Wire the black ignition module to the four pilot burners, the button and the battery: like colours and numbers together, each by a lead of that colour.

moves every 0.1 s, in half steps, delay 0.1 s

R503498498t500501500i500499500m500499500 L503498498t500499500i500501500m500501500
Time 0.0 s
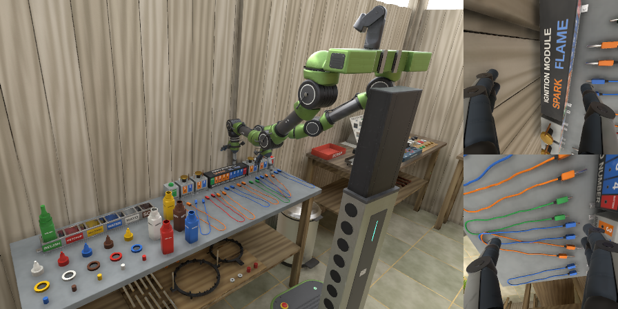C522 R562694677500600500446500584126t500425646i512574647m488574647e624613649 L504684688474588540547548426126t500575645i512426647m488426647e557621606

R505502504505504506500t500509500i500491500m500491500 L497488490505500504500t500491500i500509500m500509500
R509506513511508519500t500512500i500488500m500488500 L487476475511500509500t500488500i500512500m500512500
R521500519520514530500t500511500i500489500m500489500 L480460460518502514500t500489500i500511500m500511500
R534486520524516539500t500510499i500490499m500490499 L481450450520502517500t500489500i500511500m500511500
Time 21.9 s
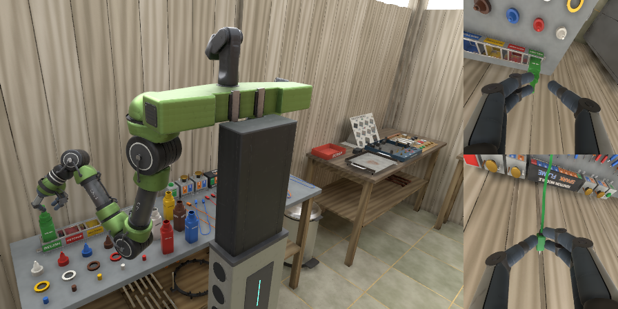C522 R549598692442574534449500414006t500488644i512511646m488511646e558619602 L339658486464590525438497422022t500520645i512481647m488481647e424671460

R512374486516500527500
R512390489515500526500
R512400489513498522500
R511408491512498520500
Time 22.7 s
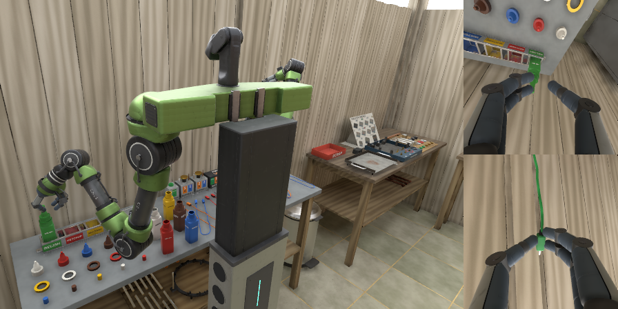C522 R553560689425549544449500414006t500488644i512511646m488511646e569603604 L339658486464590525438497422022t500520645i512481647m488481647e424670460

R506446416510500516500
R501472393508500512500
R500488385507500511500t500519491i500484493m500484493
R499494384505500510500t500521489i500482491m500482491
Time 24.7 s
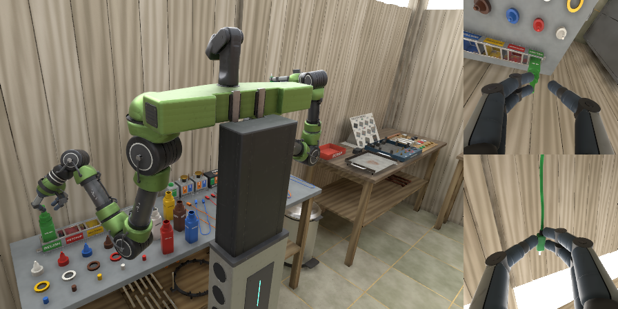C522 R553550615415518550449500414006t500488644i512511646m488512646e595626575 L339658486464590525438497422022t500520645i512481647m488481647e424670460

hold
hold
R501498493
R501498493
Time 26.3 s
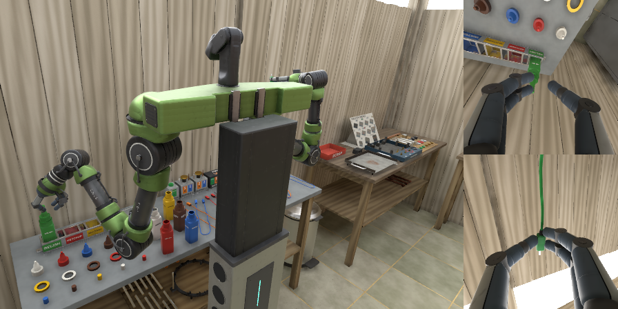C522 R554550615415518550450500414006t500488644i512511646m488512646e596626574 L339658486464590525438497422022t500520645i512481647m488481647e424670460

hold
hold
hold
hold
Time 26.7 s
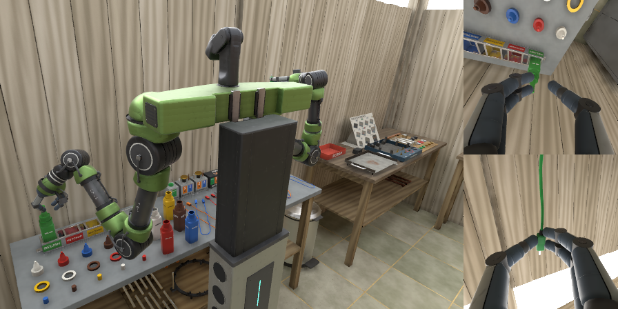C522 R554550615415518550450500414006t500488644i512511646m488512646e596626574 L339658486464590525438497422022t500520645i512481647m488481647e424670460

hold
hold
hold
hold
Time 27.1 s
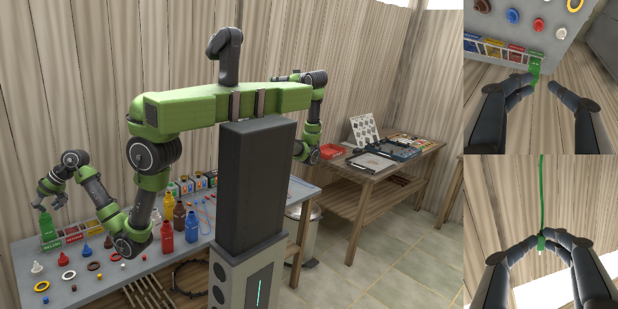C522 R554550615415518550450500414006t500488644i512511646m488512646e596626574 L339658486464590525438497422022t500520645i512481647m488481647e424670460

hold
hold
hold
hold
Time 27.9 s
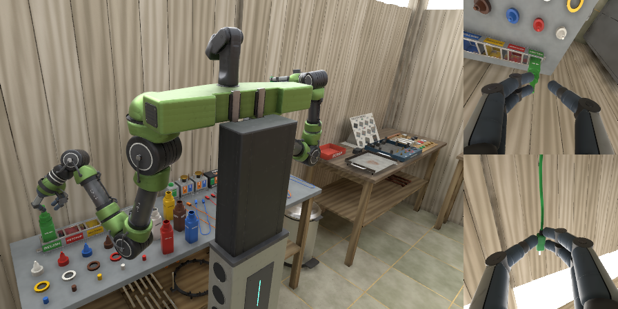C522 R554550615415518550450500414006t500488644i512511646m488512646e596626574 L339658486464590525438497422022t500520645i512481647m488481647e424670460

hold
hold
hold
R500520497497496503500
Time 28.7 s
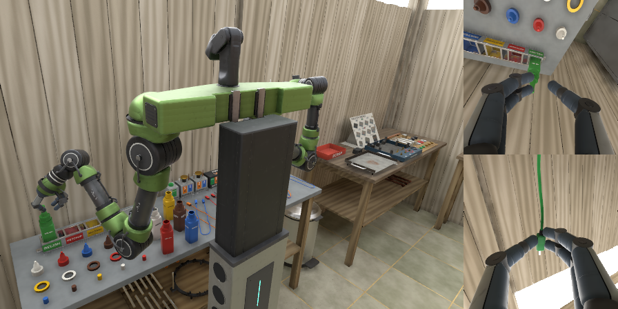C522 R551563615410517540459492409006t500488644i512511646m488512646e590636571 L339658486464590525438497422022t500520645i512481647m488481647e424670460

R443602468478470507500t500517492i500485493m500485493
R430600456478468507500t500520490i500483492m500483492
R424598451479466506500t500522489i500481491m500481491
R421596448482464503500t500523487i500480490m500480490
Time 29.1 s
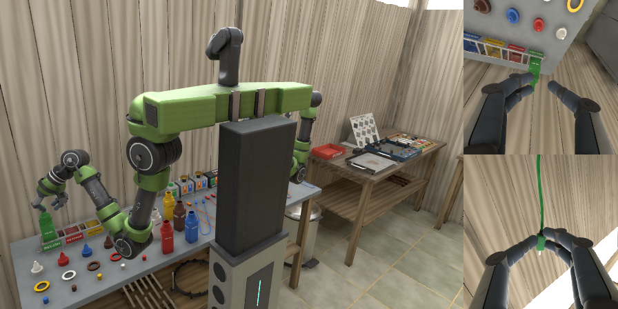C522 R539581607403516520477478405006t500488644i512511646m488511646e577650566 L339658486464590525438497422022t500520645i512481647m488481647e424670460

R419596447486462501500
R418594446492462501500t500523488
R418594446494460500500
R415592449494462500500
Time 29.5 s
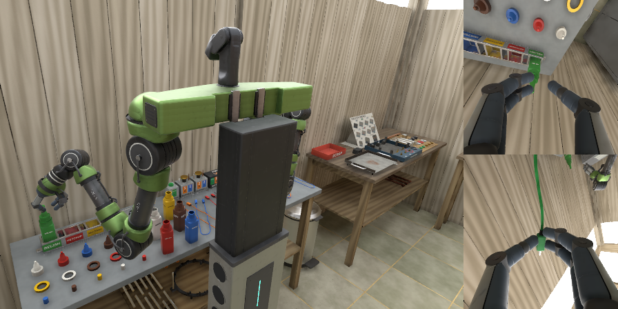C522 R526596599401516499497473404006t500489643i512511646m488512646e562662557 L339658486464590525438496422022t500520645i512481647m488481647e424670460

R414592450493466499500
R413594458487474497500
R413598463480482496500
R412600470475490495500
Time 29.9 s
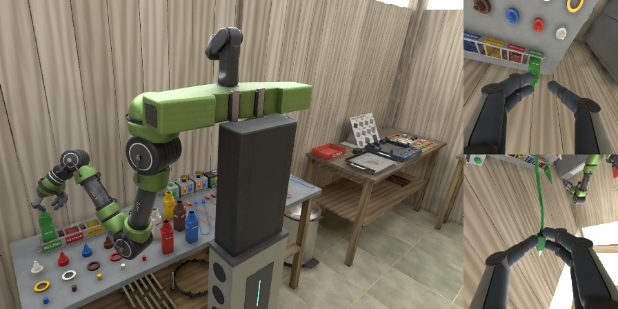C522 R511613591403516480514466407006t500489643i512511646m488512646e546670544 L339658486464590525438497422022t500520645i512481647m488481647e424670460

R413602476472496492500
R411602482473500488500
R411600487476504482500
R410598492484506473500
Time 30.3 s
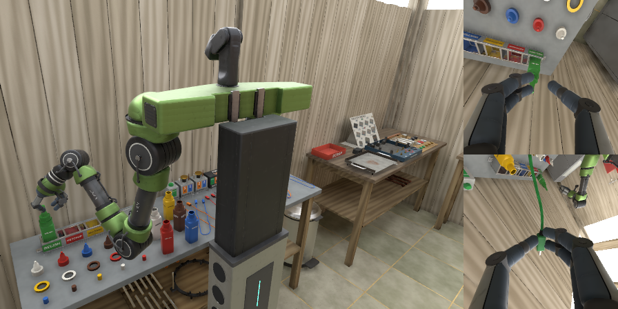C522 R494631588405518476513450414006t500489643i512511646m488512646e536674528 L339658486464590525438497422022t500520645i512481647m488481647e424670460

R409594496492506467500
R408592500497506461500
R407588505499508457500
R410588510502508454500
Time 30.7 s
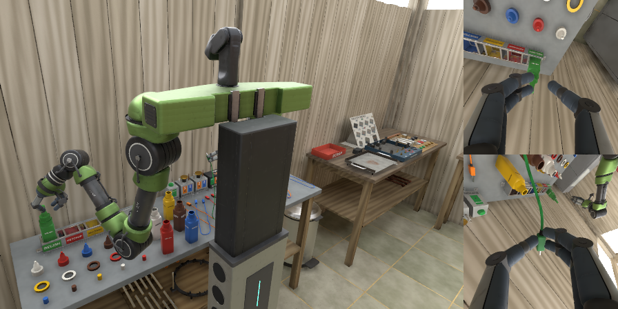C522 R478648588410537477498445416006t500489643i512511646m488512646e534675521 L339658486464590525438497422022t500520645i512481647m488481647e424670460

R416586515503508453500
R424586519505510454500
R430584524506510455500
R438582526509510455500
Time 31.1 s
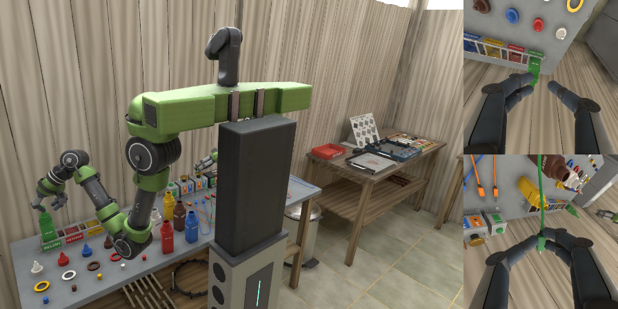C522 R464665591423561482479450416006t500489643i512511646m488512646e532675524 L339658486464590525438497422022t500520645i512481647m488481647e424670460

R444580529511510457500
R449578530511512457500
R450578531508512457500
R452576532505512457500
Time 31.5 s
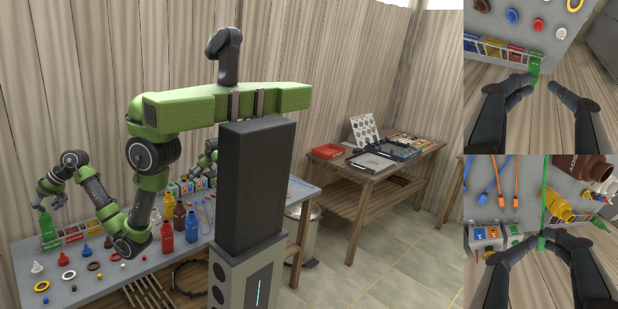C522 R454679597441580490462462415006t500489643i512511646m488512646e526674530 L339658486464590525438497422022t500520645i512481647m488481647e424670460

R453576531502514457500
R453574531501516456500
R454574529499516457500
R454574529498516459500
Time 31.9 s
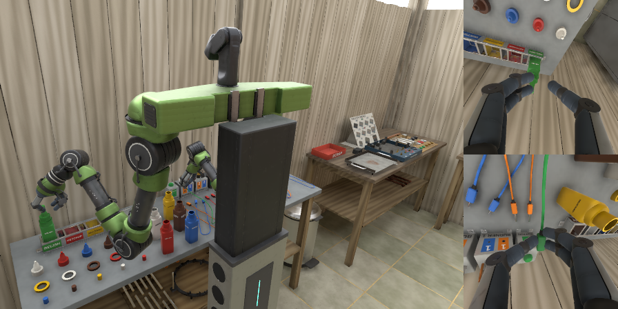C522 R446693603463593495447475419006t500489643i512511646m488512646e515671537 L339658486464590525438497422022t500520645i512481647m488481647e424670460

R456574531497516461500
R460572529497514469500
R467568527497510479500
R478558523499506489500
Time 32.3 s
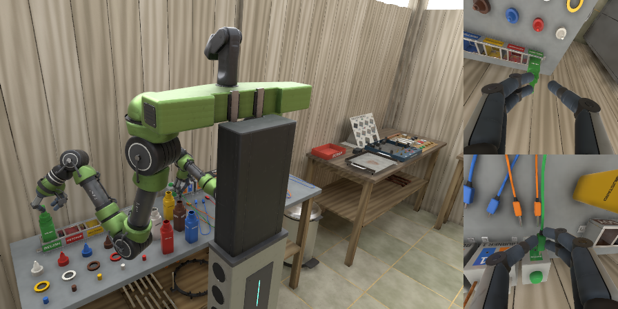C522 R438708609484599495436485425006t500489643i512511646m488512646e503666544 L339658486464590525438497422022t500520645i512481647m488481647e424671460

R486544517
R494526510
Rt500518492i500484493m500484493
R502502501t500515493i500486494m500485494
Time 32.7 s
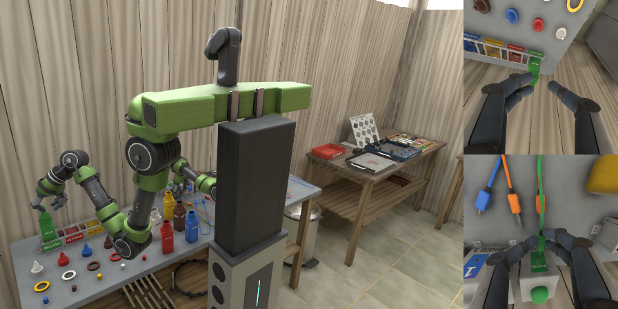C522 R437713611485599495435486425006t500488644i512511646m488512646e501665546 L339658486464590525438497422022t500520645i512481647m488481647e424671460

hold
Rt500516493
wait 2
R502498501
R503500503
hold
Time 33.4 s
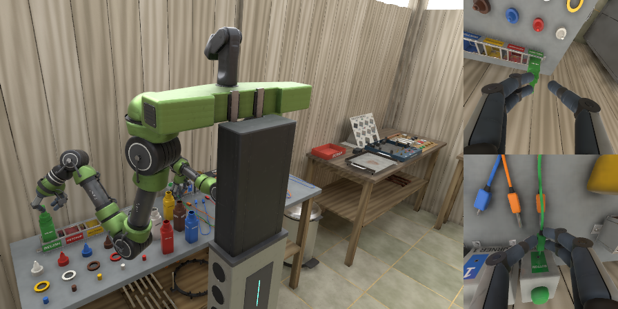C522 R437713611485599495435486425006t500488644i512511646m488512647e501665546 L339658486464590525438497422022t500520645i512481647m488481647e424671460

hold
R502498501
hold
hold
R498498506498500499500
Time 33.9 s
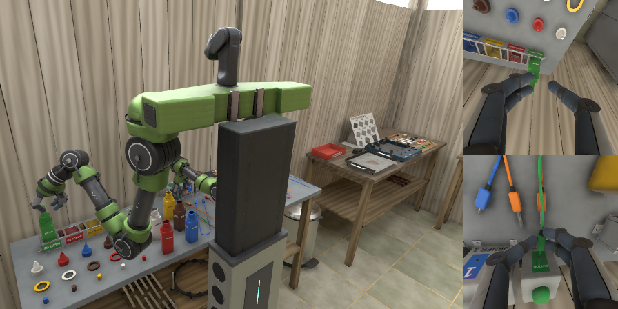C522 R437713611485599495435486425006t500488644i512511646m488512647e501665546 L339658486464590525438497422022t500520645i512481647m488481647e424671460

R494500510
R489498517
R489500517
R486498520
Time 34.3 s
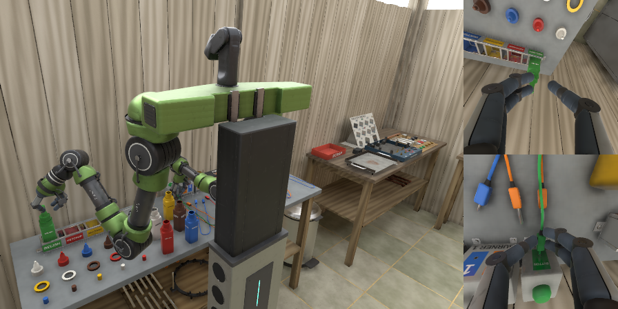C522 R435713613485599494435486425006t500488644i512511646m488512647e498663549 L339658486464590525438497422022t500520645i512481647m488481647e424671460

R485498521t500517492i500485493m500484493
R483498523t500520490i500482492m500482492
R482496524t500522489i500480491m500480491
R486498520t500523488i500479490m500479490
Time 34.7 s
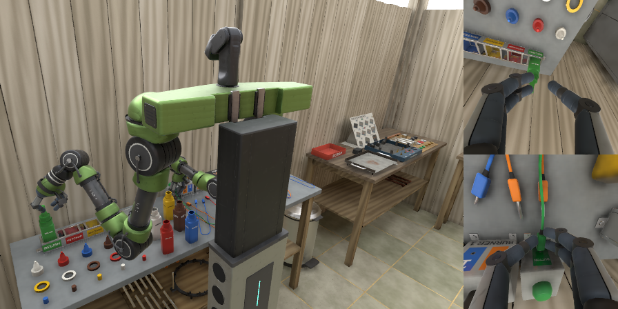C522 R434713615486599494435486425006t500489643i512512646m488512647e496661551 L339658486464590525438497422022t500520645i512481647m488481647e424670460

hold
R496498507
R504498498
R505498497
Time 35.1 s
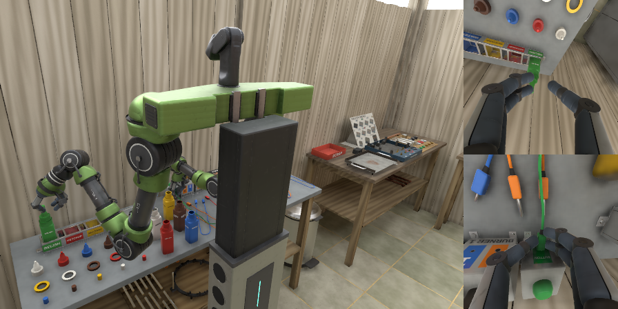C522 R434713615486599494435486425006t500489643i512512646m488512647e496661551 L339658486464590525438497422022t500520645i512481647m488481647e424670460

hold
R503498497
hold
hold
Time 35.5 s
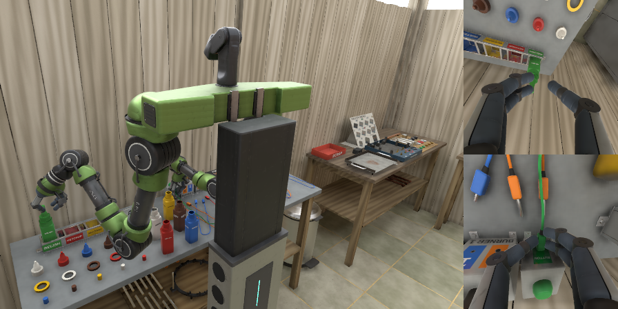C522 R434713615485599494435486425006t500489644i512512646m488512647e497662550 L339658486464590525438497422022t500520645i512481647m488481647e424671460

Rt500517491i500484492m500483492
Rt500515493i500485494m500485494
Rt500513494i500487494m500487494
Rt500505498i500495497m500495497
Rt500495501i500504500m500504499
Rt500492502i500507500m500507500
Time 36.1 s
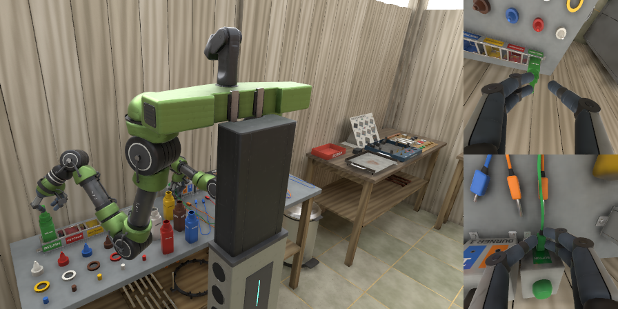C522 R434713615485599495435486425009t500487644i512513646m488513646e497662550 L339658486464590525438497422022t500520645i512481647m488481647e424671460

Rt500492502i500508501m500507501
hold
Rt500498500i500502500m500502500
hold
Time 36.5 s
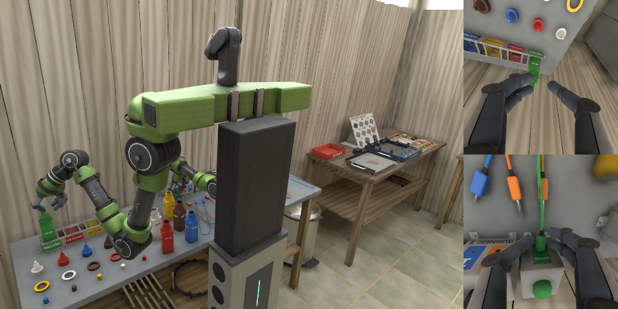C522 R434713615485599495435486425023t500479646i512520647m488519647e497662550 L339658486464590525438497422022t500520645i512481647m488481647e424671460

R507486498
R512466495
R519450490
R520448486
R519462484
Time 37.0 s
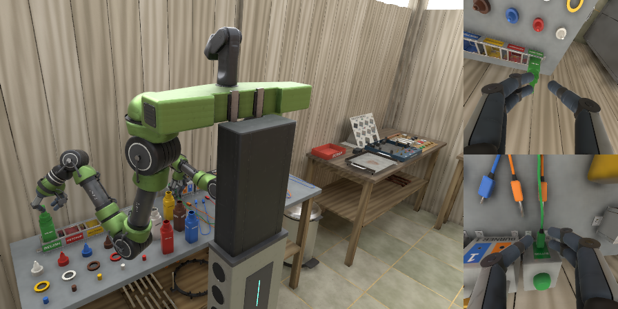C522 R436708614485599495435486425023t500479645i512519646m488519646e499663549 L339658486464590525438497422022t500520645i512481647m488481647e424671460

R512478489
hold
hold
hold
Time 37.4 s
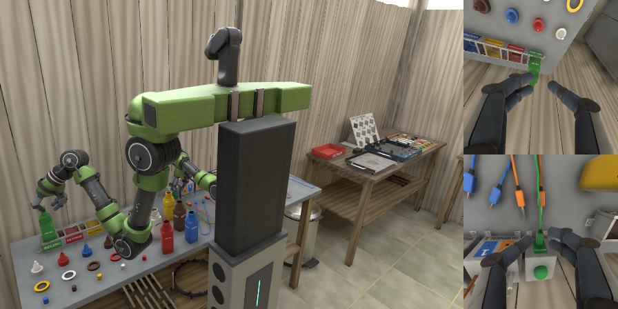C522 R437704612485599495435486425023t500479645i512519646m488519646e499664548 L339658486464590525438497422022t500520645i512481647m488481647e424671460

hold
B500498500
B499494500
B498488500
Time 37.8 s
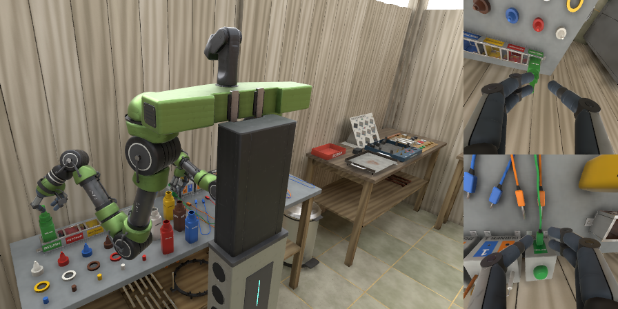C522 R437704613485599495435486425023t500479645i512519646m488519646e500663549 L339658486464590525438497422022t500520645i512481647m488481647e425671461

B498481500
B497474500
B496468500
B495463500
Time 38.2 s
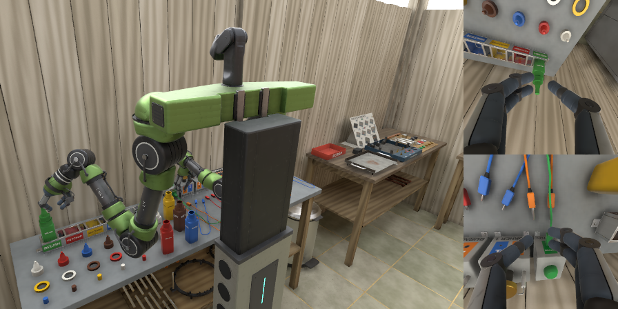C522 R447704619485599495435486425023t500479645i512519646m488519646e509664554 L348658492464590525438497422022t500520645i512481647m488481647e434671466

B495458501
B494453501
B494448500
B493443500
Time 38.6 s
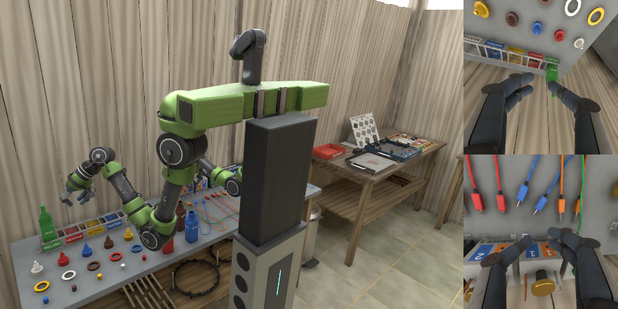C522 R463704629485599495435486425023t500479645i512519646m488519646e525664565 L365658503464590525438497422022t500520645i512481647m488481647e450671477

B493439500
B492435500
B491432500
B491430501
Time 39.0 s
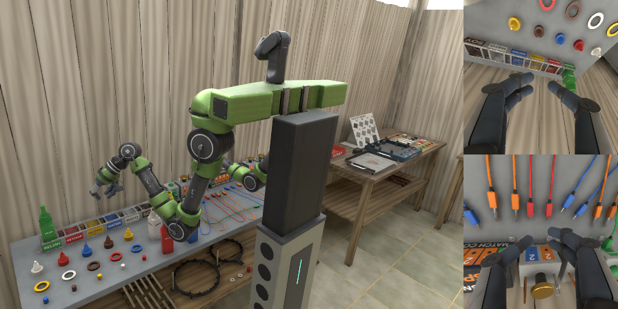C522 R483704643485599495435486425023t500479645i512519646m488519646e549664580 L385658516464590525438497422022t500520645i512481647m488481647e474671492

B491429501
B491427500
B491426500
B491426501
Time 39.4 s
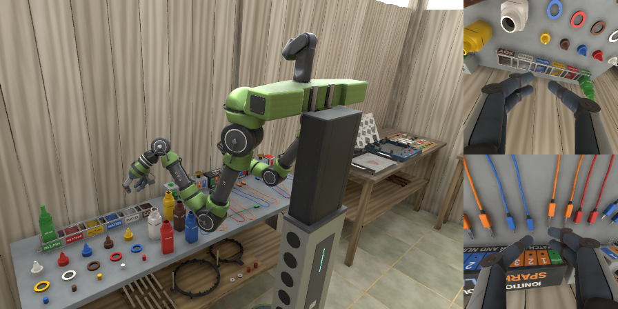C522 R509704659485599495435486425023t500479645i512519646m488519646e575663597 L411658533464590525438497422022t500520645i512481647m488481647e500671509

B491427501
B491427500
B491429500
B492431501
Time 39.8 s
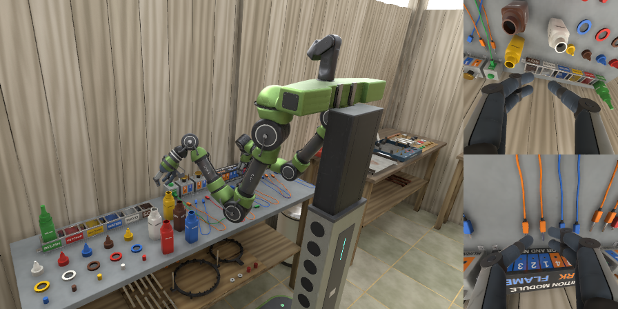C522 R535704677485599495435486425023t500479645i512519646m488519646e601663615 L437658550464590525438497421022t500520645i512481647m488481647e526671526

B492434501
B492437500
B492441500
B493445500
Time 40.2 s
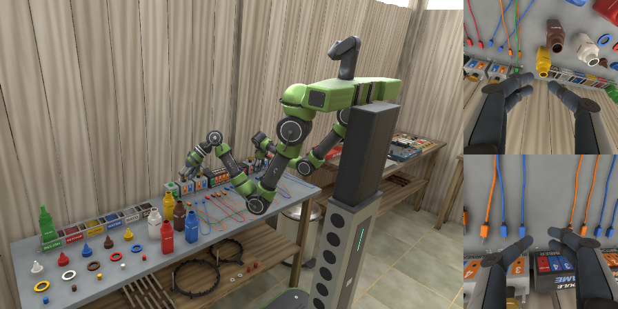C522 R558704692485599494435486425023t500479645i512519646m488519646e623663630 L461658566463590525438497421022t500520645i512481647m488481647e549671541

B494449500
B495454500
B495459500
B495465500
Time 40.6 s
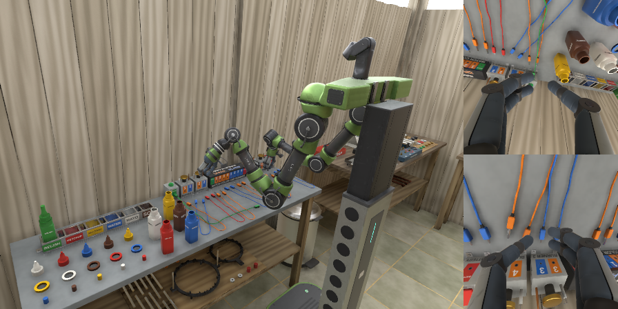C522 R576704704485599494435486425023t500479645i512519646m488519646e640663641 L479658577463590525438496421022t500520645i512481647m488481647e566671553

B496471500
B497478501
B498484501
B499490500
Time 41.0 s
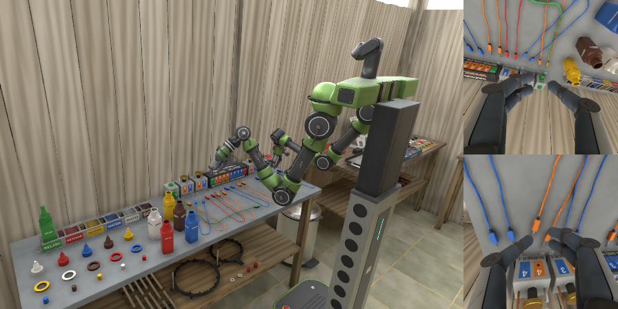C522 R587704711485599494435486425023t500479645i512519646m488519646e649663647 L489658584463590525439496421022t500520645i512481647m488481647e574671558

hold
hold
hold
hold
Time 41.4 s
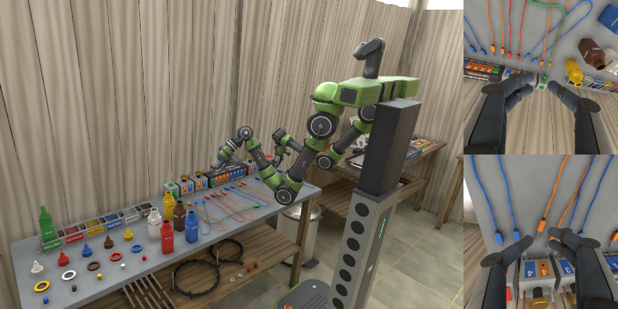C522 R587704711485599494435486425023t500479645i512519646m488519646e650663647 L490658584463590525438497421022t500520645i512481647m488481647e575671559

hold
hold
hold
hold
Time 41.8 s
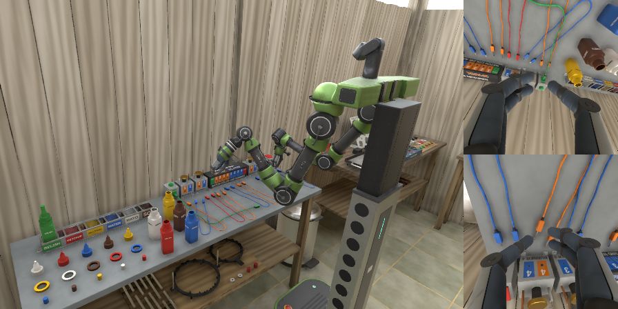C522 R587704711485599494435486425023t500479645i512519646m488519646e650663647 L490658584463590525438497421022t500520645i512481647m488481647e575671559

hold
R501498498500502500500
R500498497503510503500
R498500496507518504500
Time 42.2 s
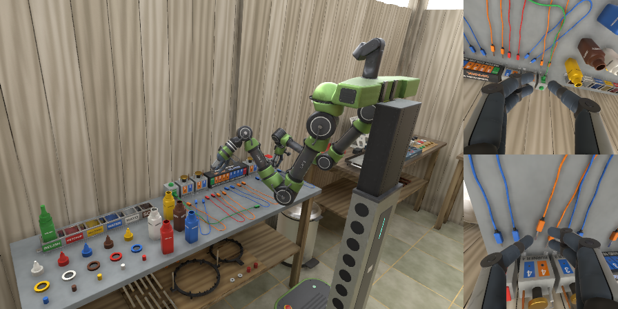C522 R587704711484599496433486427023t500479645i512519646m488519646e649663647 L489658584464590525438497421022t500520645i512481647m488481647e575671559

R497500492512526505500
R495500490513530506500
R495500490513532506500
R495500493515532505500
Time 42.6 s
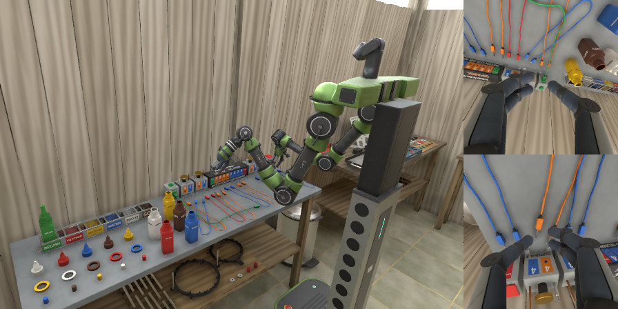C522 R586704710482598505423489437023t500479645i512519646m488519646e650664645 L489658584463590525438497421022t500520645i512481647m488481647e575671559

R495500493513528503500
R497500495510522503500
R498500496
hold
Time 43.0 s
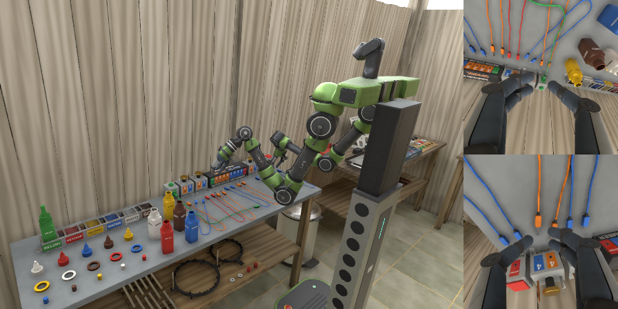C522 R585704710481597514415491448023t500479645i512519646m488519646e650665643 L489658584463590525438497421022t500520645i512481647m488481647e575671559

hold
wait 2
R501514498497504497500
R501532498495506493500
R500552497491510492500
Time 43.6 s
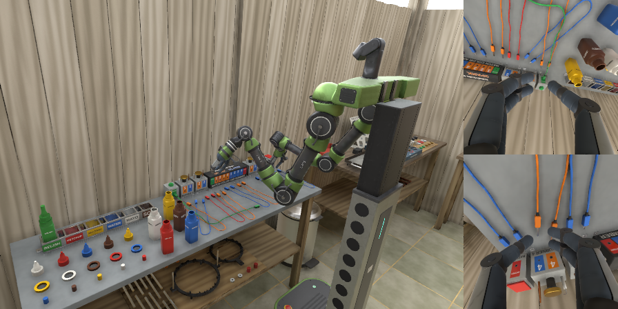C522 R584707709483598513414492450023t500479645i512519646m488519646e649664644 L489658584463590525438497421022t500520645i512481647m488481647e575671559

R498560499488512490500
R500560500488514490500
R500552500488512490500
R503544500492508493500
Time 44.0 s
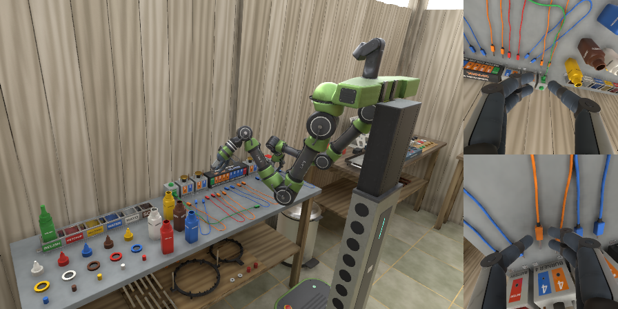C522 R584717709490599508410494457023t500479645i512519646m488519646e644661647 L489658584463590525438497421022t500520645i512481647m488481647e575671559

R503534500495504496500
R503520500
hold
hold
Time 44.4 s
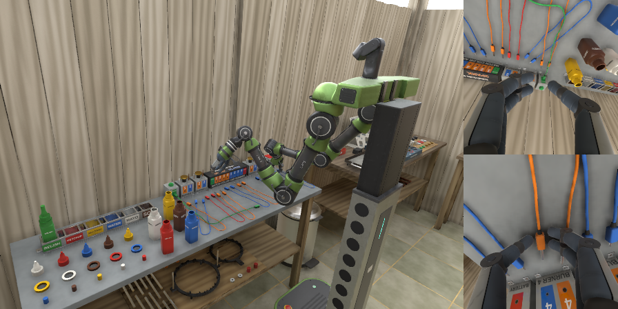C522 R584721709492600506409495459022t500480645i512519646m488519646e643660649 L490658584463590525438497421022t500520645i512481647m488481647e575670559

hold
R504504495t500500501
R507504495
hold
hold
